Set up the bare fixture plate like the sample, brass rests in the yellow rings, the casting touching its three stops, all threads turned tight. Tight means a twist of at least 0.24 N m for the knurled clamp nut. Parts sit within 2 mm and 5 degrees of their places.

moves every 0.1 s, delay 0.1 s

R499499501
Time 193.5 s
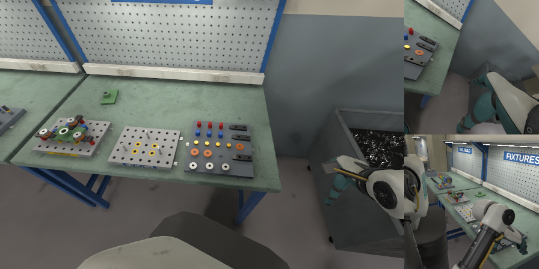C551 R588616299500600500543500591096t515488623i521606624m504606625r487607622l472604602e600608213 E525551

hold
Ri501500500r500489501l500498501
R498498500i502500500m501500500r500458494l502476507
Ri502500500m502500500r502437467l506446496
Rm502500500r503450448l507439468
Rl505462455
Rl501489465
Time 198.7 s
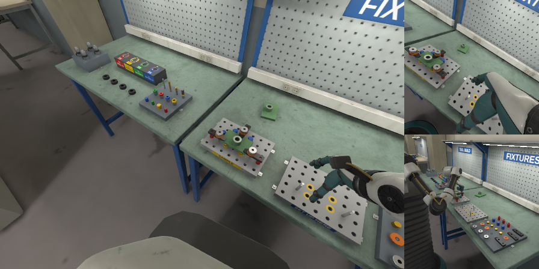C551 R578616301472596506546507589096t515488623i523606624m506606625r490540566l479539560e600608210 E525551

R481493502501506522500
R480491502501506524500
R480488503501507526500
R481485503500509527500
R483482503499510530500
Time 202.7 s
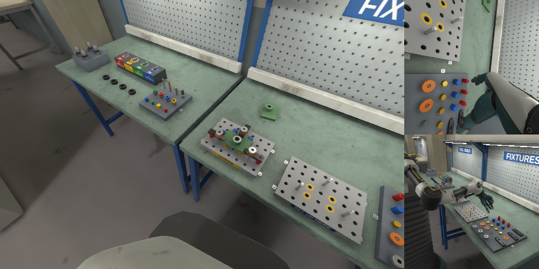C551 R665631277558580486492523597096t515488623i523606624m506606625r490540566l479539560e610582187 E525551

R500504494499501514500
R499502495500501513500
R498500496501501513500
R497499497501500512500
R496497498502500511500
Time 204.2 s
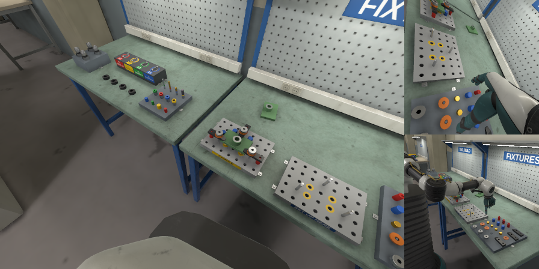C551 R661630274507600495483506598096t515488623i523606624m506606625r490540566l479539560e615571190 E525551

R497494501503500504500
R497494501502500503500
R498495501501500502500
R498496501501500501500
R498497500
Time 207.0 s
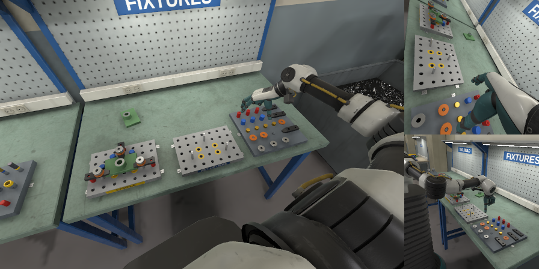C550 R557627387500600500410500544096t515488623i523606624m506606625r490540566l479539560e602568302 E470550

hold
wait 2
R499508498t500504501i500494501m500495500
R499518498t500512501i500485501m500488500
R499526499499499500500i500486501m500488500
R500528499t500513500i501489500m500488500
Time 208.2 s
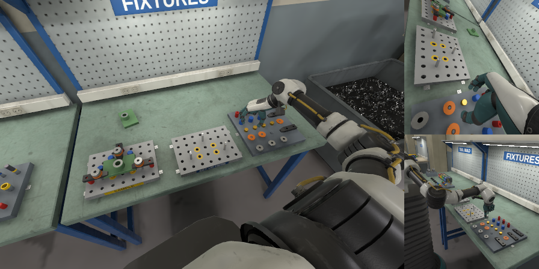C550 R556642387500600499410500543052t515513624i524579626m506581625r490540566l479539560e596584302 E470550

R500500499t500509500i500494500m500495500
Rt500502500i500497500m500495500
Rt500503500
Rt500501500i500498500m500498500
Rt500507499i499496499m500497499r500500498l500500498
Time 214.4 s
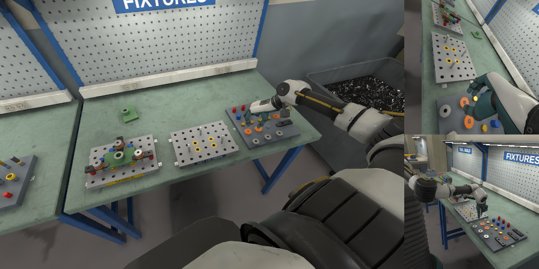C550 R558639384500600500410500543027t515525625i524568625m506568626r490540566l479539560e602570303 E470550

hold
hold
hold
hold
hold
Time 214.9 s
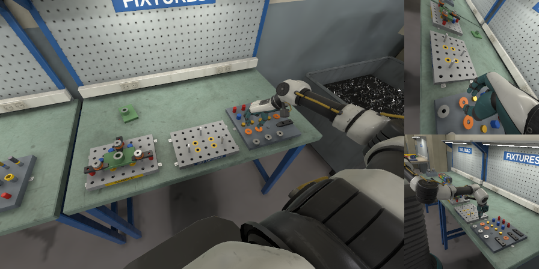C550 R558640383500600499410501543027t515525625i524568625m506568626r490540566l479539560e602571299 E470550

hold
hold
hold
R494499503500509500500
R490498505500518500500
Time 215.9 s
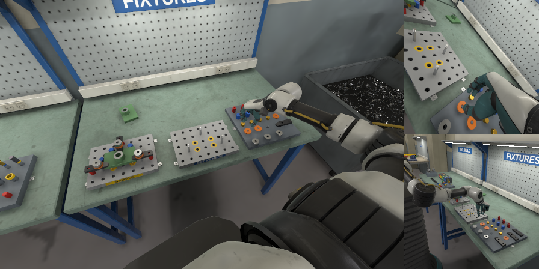C550 R552640388501600499436501577027t515525625i524568625m506568626r490540566l479539560e601578298 E470550

R484499514500532500500
R485500515500533500500
R488500516500532499500
R494500517500532499500
R502500517500532499500
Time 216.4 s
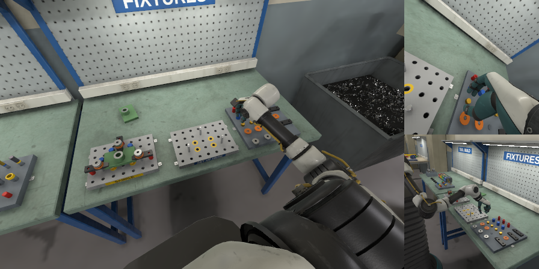C550 R545640395499600500488500599027t515525625i524568625m506568626r490540566l479539560e580607298 E470550

R512501514500533499500
R520501509500533499500
R524500504500532499500
R524499502500531499500
R524500500500532499500
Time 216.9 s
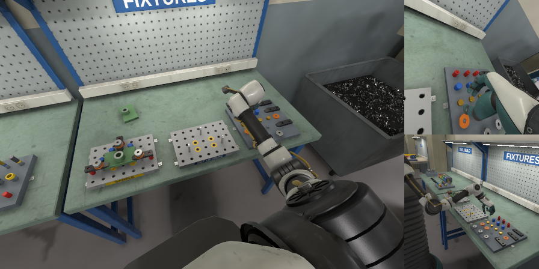C550 R552641402499600500544500590027t515525625i524568625m506568626r490540566l479539560e563613304 E470550

R523501500500532500500
R520507499500532500500
R517511499500530499500
R509514499499522499500
R503511499500513500500
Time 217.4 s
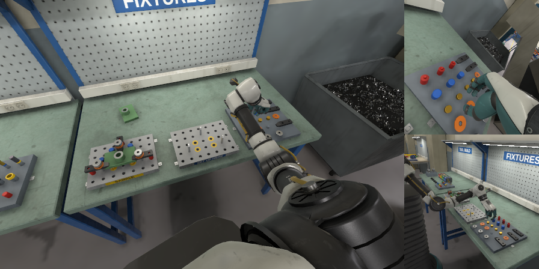C550 R563644402499600500585500552027t515525625i524568625m506568626r490540566l479539560e554612310 E470550

R500510498500507500500
R500507498
R500503499
hold
hold
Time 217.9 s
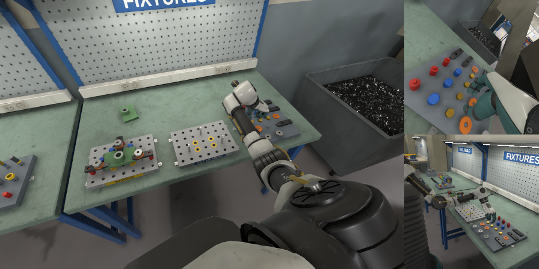C550 R564649402500600500591500541027t515525625i524568625m506568626r490540566l479539560e550612311 E470550

hold
hold
hold
R501498498
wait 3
R495490499500501500500
R489483499500503500500
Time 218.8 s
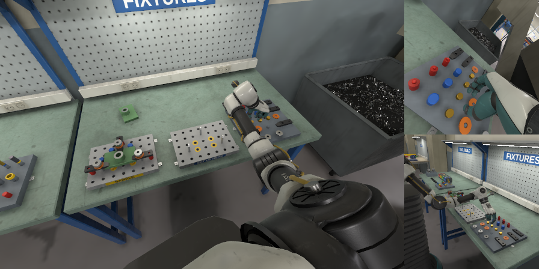C550 R564649402500600500591500541027t515525625i524568625m506568626r490540566l479539560e551612311 E470550

R477485500500505500500
R470494500500506500500
R476502500500505500500
R487506499500503499500
R496509499
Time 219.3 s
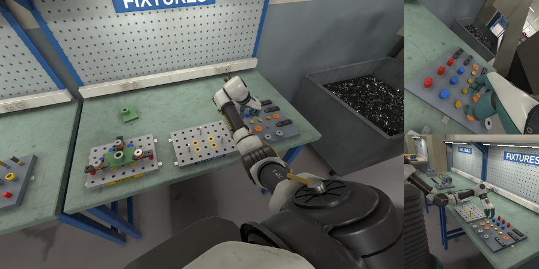C550 R555645403500600500594500534027t515525625i524568625m506568626r490540566l479539560e542611314 E470550

R499508499
hold
R500500498
hold
hold
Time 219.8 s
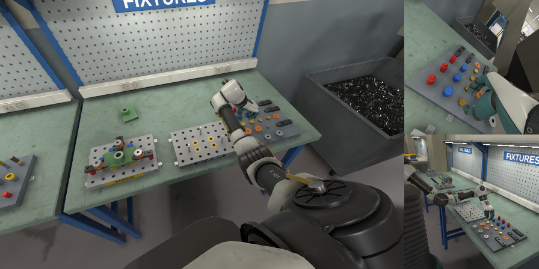C550 R553649403500600500594500533027t515525625i524568625m506568626r490540566l479539560e540611314 E470550

R499498499
R499501499
R499508499
R499514498
R499517498
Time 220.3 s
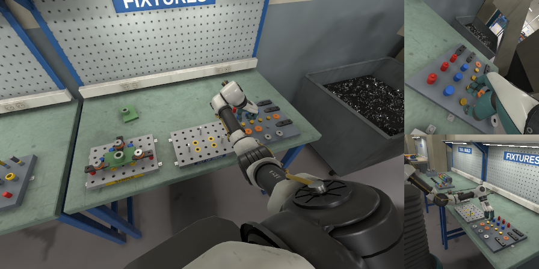C550 R553652403500600500594500533027t515525625i524568625m506568626r490540566l479539560e539611314 E470550

R499516498t500507500i500495500m500494500
R499512498
R500507498t500506500i500494500m500494500
Rt500506500i500494500m500494500
R500499499t500501500i500494500m500494500
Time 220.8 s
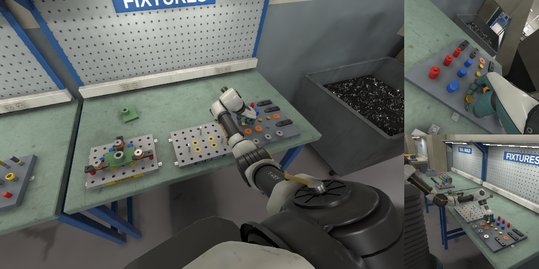C550 R553659402500600500594500533015t515531625i524562626m506562626r490540566l479539560e538612313 E470550

Rt500503499i500498499m500498499
Rt501509497i499497499m500497498r500500499l500500499
Rt501516495i499495498m500495497r500500497l501500497
Rt502518494i498492497m500493496
R499497498t501512496i499494498m500495497r500500497l501501497
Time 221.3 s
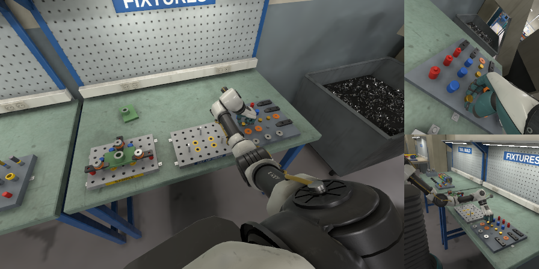C550 R553659403500600500594500533012t515533624i524561626m506560626r490540564l479539558e538612313 E470550

R500491499r500500497l501500497
R499483499t501511497r500500497l500500498
R498472498500497500500m500495498r500500497l500500498
R495466494500493500500
R485470485500483500500r500501497l500501498
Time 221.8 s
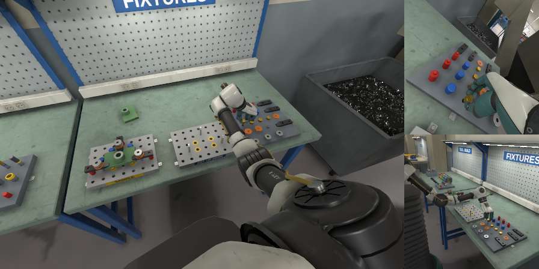C550 R553651402500600500593500536012t515533624i524561626m506560625r491540560l479540554e539612313 E470550

R473480475500473500500t501513496i498493498m499494498l500501498
R465489468500467500500t501515495
R464493467500467501500t502516495i498492497m500493497r499501499l500501499
R463496467500466501500i499491497l500501499
R463498468500466500500r499501499
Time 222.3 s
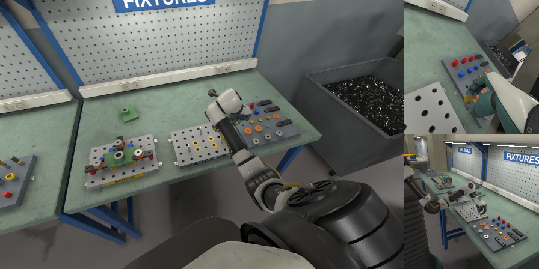C550 R538644390500600500566500575012t515533624i523561626m506560625r490541557l478541552e545621300 E470550

R463499468500467500500r500501499
R463499469500467501500
R463498468500467501500
R463499468500467500500
R464499468499467500500
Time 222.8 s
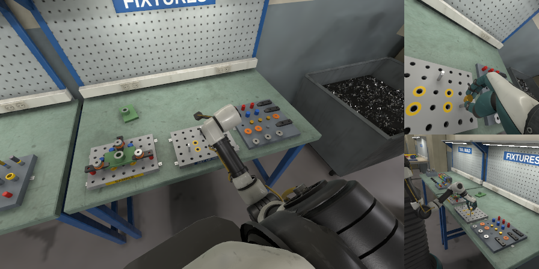C550 R519644374500600500512500599012t516533624i524561626m507560625r490542556l478542551e546629284 E470550

R464499468499467500500
R464500469500467501500
R465502470500468501500
R471506476500473500500
R479511482500480500500
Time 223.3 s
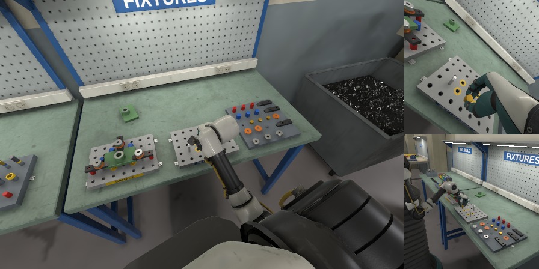C550 R501645359500600500456500590012t516533624i524561626m507560625r490542556l478542551e540632273 E470550

R489513491499489500500
R496512496
R499510499
R499509499
hold
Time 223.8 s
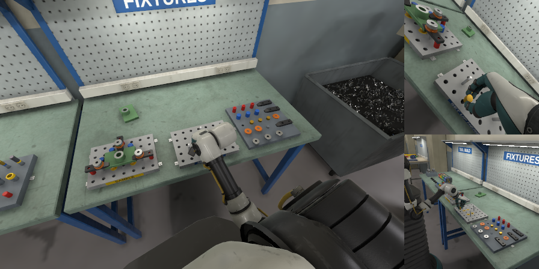C550 R498651355500600500444500583012t516533624i524561626m507560625r490542556l478542551e538633268 E470550

R499501500
hold
hold
hold
hold
R499498499
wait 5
R499499500
hold
R499499500
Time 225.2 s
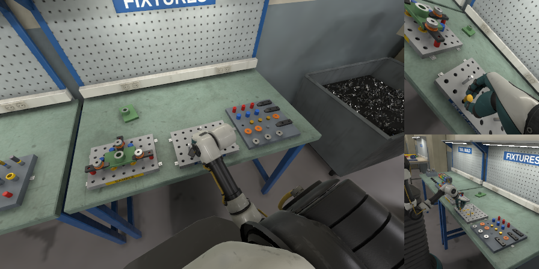C550 R497653355500600500444500583012t516533624i524561626m507560625r490542556l478542551e538633268 E470550

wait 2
R500502500
R500506500
R500508500
R500508500
R500508500
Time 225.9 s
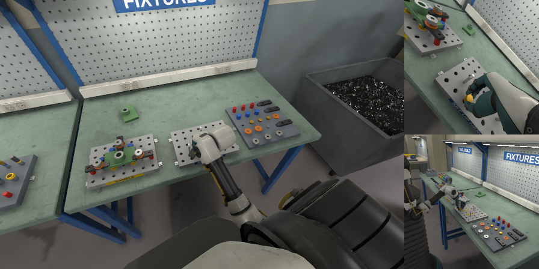C550 R498655356500600500444500583012t516533624i524561626m507560625r490542556l478542551e539633267 E470550

R499509499
R499506500
hold
hold
R499500500500503500500t501512497i498494498m499496499r500501500
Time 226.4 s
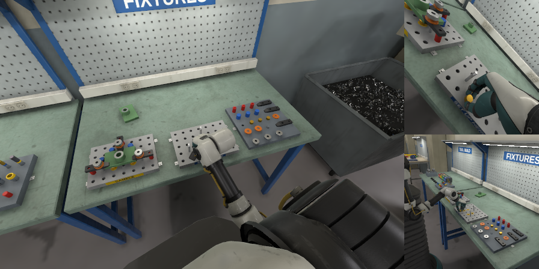C550 R498658356500600500444500583012t516533624i524560625m507559625r490542556l478542551e540633266 E470550

R499500500500505500500t500504499i499498499m500498499
R498499500500504500500t500499500i500501500m500501500r500499500
R499496500t500497500i501503500m501503500r500499500
R499489500t500496500i500505500m500505500
R501480501t500494499i500507500m500508500r500500503l500500503
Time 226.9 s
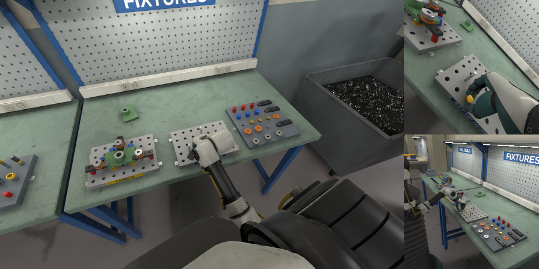C550 R498658356500600499448500585016t515530625i524562625m507561625r490542556l478542551e538633266 E470550

R507470505500497500500t500496499m500506500r500499504l500499503
R516463510500495500500t500498500i500502500m500503500r500499507l501498506
R528468517501494500500
R537478522500493500500r500500504l500500503
R542488525500493500500l500500502
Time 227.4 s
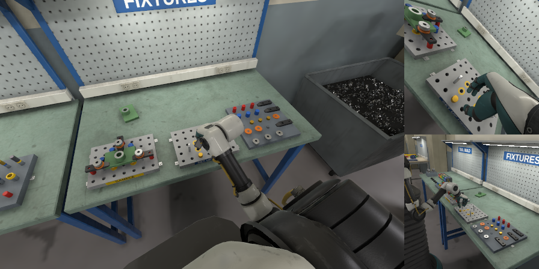C550 R504644360500600500443500582028t515525624i524568625m507568625r490540563l479540557e551630276 E470550

R543493526500493500500r500500502
R544497526500494500500
R546497527500493500500l500499501
R548498528500493500500
R548498530500493500500
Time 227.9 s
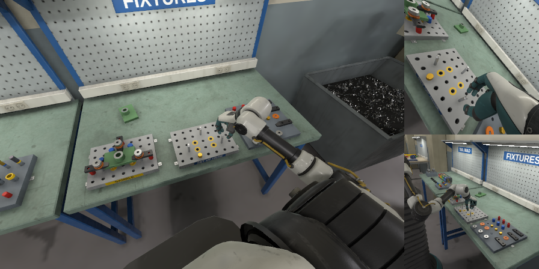C550 R527642373500600500434500575027t515525625i524568625m507568625r490540566l479539559e590603291 E470550

R548498530500493500500
R548498529500493500500
R548499529501493500500
R547501529501493500500
R541504524500493500500
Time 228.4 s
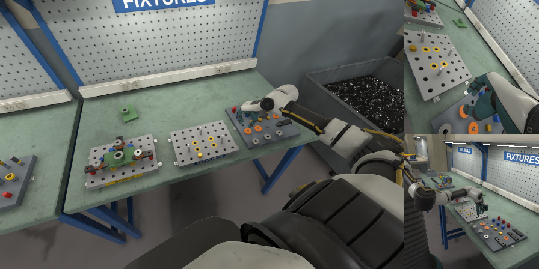C550 R552641388500600500425500566027t515525625i524568625m507568625r490540566l478539560e599582299 E470550

R533508519500494500500
R521510512500496500500
R510511506
R503510501500499499500
R500509499
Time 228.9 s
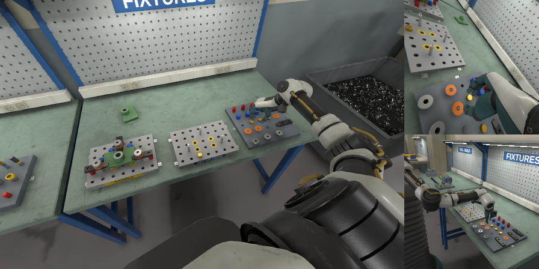C550 R568646397499600500419499559027t515525625i524568625m507568625r490540566l478539560e590589305 E470550

R499506498
hold
hold
hold
hold
hold
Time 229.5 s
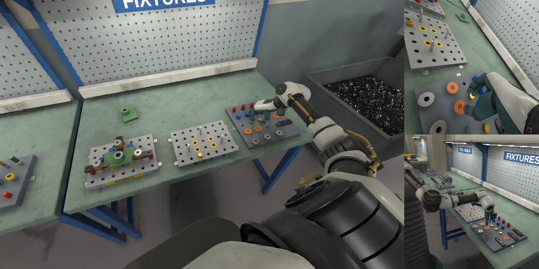C550 R568649397500600500419500559027t515525625i524568625m507568625r490540566l478539560e589591305 E470550

hold
R500497499
hold
hold
R499498498
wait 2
R499493499
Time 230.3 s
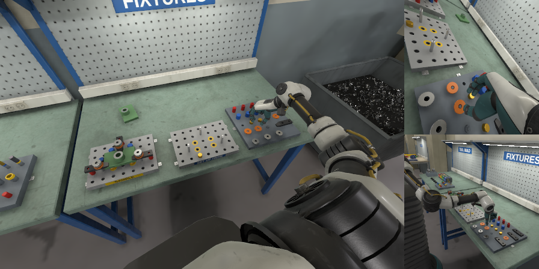C550 R568649397500600500419500559027t515525625i524568625m507568625r490540566l478539560e589590305 E470550

R499487499
R499481499
R500479498
R499482498
R500487499
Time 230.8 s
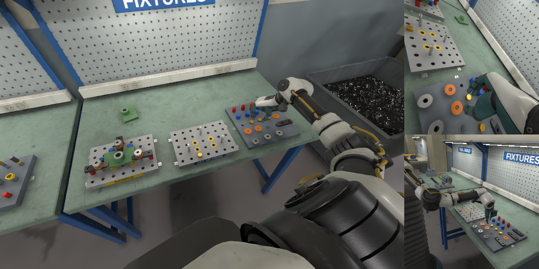C550 R568643397500600500419500559027t515525625i524568625m507568625r490540566l478539560e592587305 E470550

R499493499
R499496499
hold
hold
B499497503
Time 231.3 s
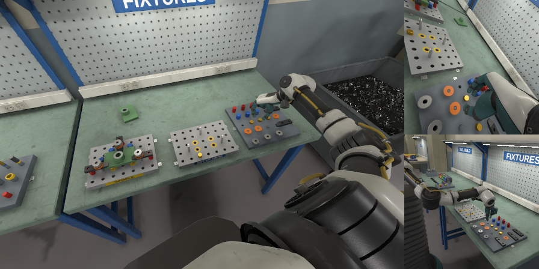C550 R568640397500600500419500559027t515525625i524568625m507568625r490540566l478539560e593585305 E470550

B497490510
B495481520
B494475526
B494474526
B495479520
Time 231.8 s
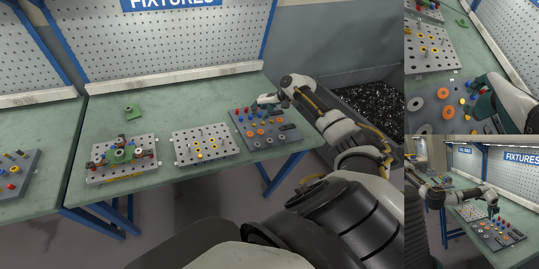C550 R569640397500600500419500559027t515525625i524568625m507568625r490540566l478539560e593585305 E470550

B498489511
hold
hold
hold
hold
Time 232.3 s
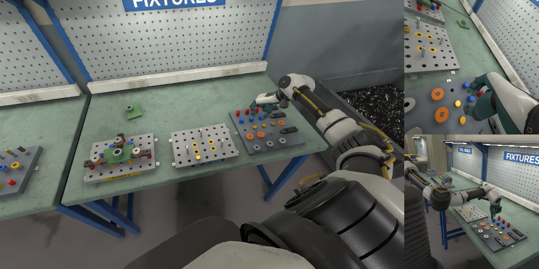C550 R567640397500600500419500559027t515525625i524568625m507568625r490540566l478539560e594584305 E470550

hold
hold
hold
hold
hold
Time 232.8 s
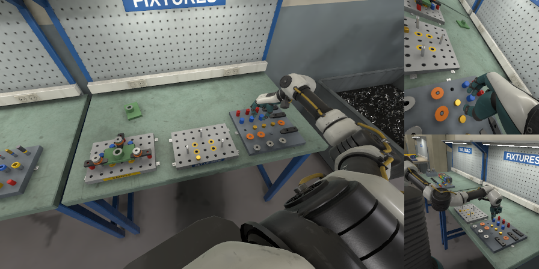C550 R568640397500600500419500559027t515525625i524568625m507568625r490540566l478539560e592585305 E470550

hold
R506498500500502500500
R516498503500504500500
R529497506500508500500
R538498508500511500500
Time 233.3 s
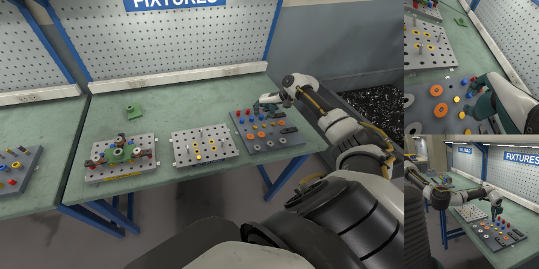C550 R572640398500600500421500562027t515525625i524568625m507568625r490540566l478539560e593584305 E470550

R542501508500512500500
R539504507501511499500
R528509505501509499500
R517513503500507499500
R507513501500505500500
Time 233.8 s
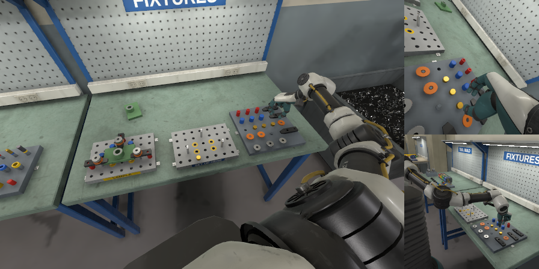C550 R590643402500600500434500575027t515525625i524568625m507568625r490540566l478539560e592582307 E470550

R501510499
R500507498
R499506498
hold
R498500498
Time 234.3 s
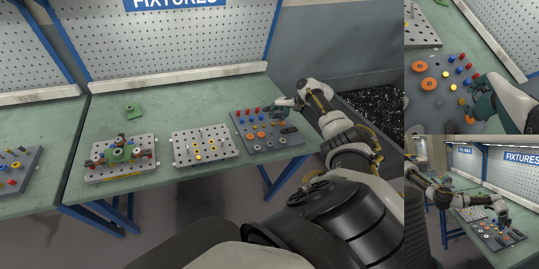C550 R592649403500600500437500577027t515525625i524568625m507568625r490540566l478539560e589586309 E470550

hold
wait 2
R499504498
R499511497
R499517497
R499517498t500506500i500495500m500495500
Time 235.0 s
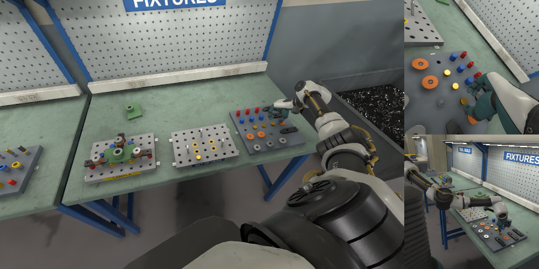C550 R592653402500600500437500577027t515525625i524568625m507568625r490540566l478539560e587587310 E470550

R498514498
R498509498t500506500i500495500m500495500
R499504498t500505500i500495500m500495500
Rt500505500i500495500m500495500
Rt500500499i499500500m500495500
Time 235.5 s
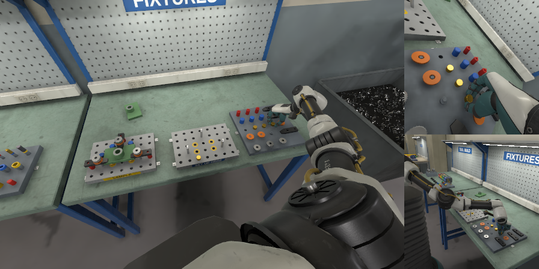C550 R592659402500600500437500577015t515532625i524562626m507561625r490540566l478539560e582590313 E470550

Rt500505498i499497499m500499499
Rt501512496i499495498m499497498r500500498l501501498
Rt501514496i499494498r500500497
Rt501512497m500496498l501501497
Ri499493498r500500497
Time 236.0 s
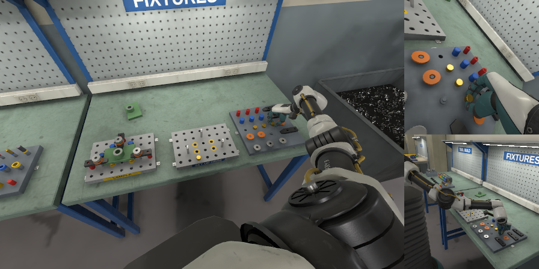C550 R592659402500600500437500577012t515534624i524561626m506560625r490541564l479540558e582590313 E470550

R498497497m500495498r500500497l500500498
Rr500500497l500500498
R498496497t502512497i498493498r500500497l500500498
R498496497t502512496l500501498
R498497497r500501497l500501498
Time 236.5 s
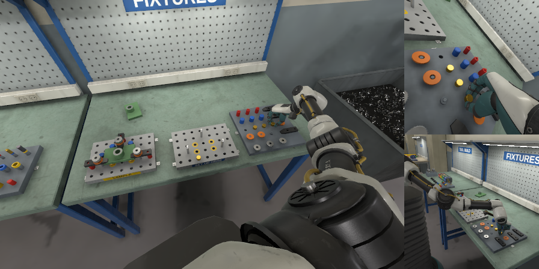C550 R592659402500600500437500577012t515534624i524561626m506560625r490540560l479540554e582590312 E470550

Rt501513496i498492497l500501498
Rl500501498
R498494497r499501499
R498487497m500494498r499501499
R497478497500499500500t502514496
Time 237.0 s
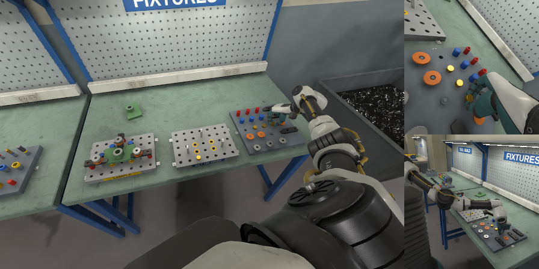C550 R592658402500600500437500577012t514534624i523561625m506560625r490542557l478542551e583590311 E470550

R494469495500497500500
R485465492500496500500
R471467486500495499500t502515495i499491497m500494497r500501499
R458474481500493500500
R450484477500492500500
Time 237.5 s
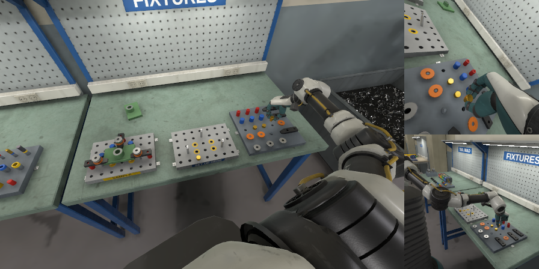C550 R584644399501600500432501573012t515534624i524561625m506560625r490542556l478542551e594583305 E470550

R448492477500493501500
R446496476500493501500
R446497477500493501500
R447498477500493500500
R447499477500492500500
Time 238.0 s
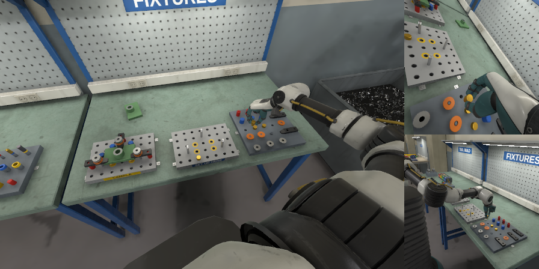C550 R557641388500600500423500564012t515534624i524561625m507560625r490543556l478542551e602574300 E470550

R448498477500492501500
R447498477500493501500
R447498478500493500500
R448499478500493500500
R447499478500493500500
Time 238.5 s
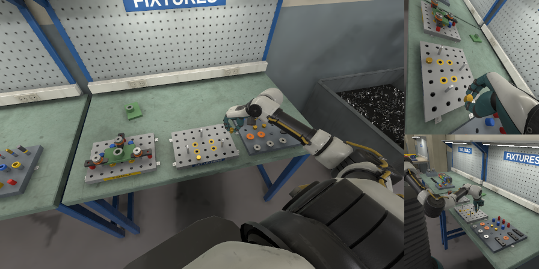C550 R531641377500600500415500553012t515534624i524561625m507560625r490543556l478542551e594593297 E470550

R448499478500493500500
R447499478500492500500
R449502478500492500500
R451505479500493500500
R458510482499494500500
